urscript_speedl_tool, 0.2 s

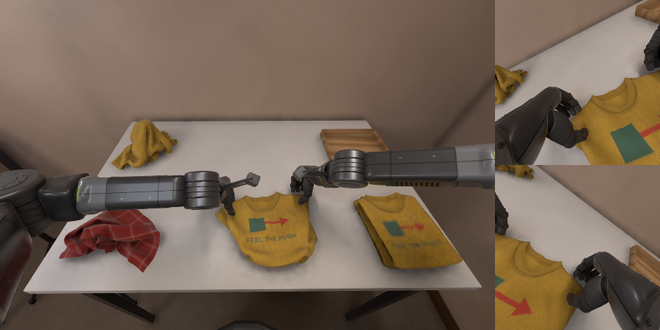R 155 527 381, -15 98 -12, -18 9 98, 35, tips 15 22 125, 21 71 126, 4 72 125, -12 72 122, -27 74 109. L -48 528 344, 22 97 -6, 15 -9 -99, 35, tips 15 -22 124, 21 -72 125, 4 -72 126, -12 -73 122, -28 -75 109. Base. Head 0 42. Camera 1347, 0 72 69, 100 0 0

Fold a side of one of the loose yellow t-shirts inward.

speedl(in_tool([0.004, 0.002, 0.003, 0.00, 0.00, 0.00]), a=5) # right
rq_move(163) # right
set_thumb([0.000, 0.000, 0.000]) # right
set_index([0.000, 0.000, 0.000]) # right
set_middle([0.000, 0.000, 0.000]) # right
set_ring([0.000, 0.000, 0.000]) # right
set_little([0.000, 0.000, 0.000]) # right
speedl(in_tool([0.000, 0.000, 0.000, 0.00, 0.00, 0.00]), a=5) # left
rq_move(162) # left
set_thumb([0.000, 0.000, 0.000]) # left
set_index([0.000, 0.000, 0.000]) # left
set_middle([0.000, 0.000, 0.000]) # left
set_ring([0.000, 0.000, 0.000]) # left
set_little([0.000, 0.000, 0.000]) # left
set_base([0.000, 0.000, 0.00])
set_head([0.00, 0.00])
